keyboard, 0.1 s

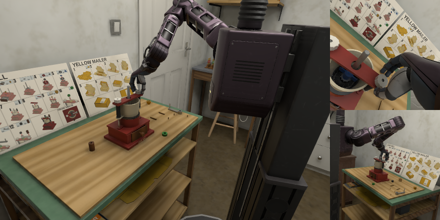R -104 304 825, 1 100 0, -81 1 59, 34, tips 13 16 104, 20 62 106, 5 62 105, -8 34 55, -18 33 50. Base. Camera 523, 2 43 90, 100 -5 0

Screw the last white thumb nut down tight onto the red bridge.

> d1 q12 x1
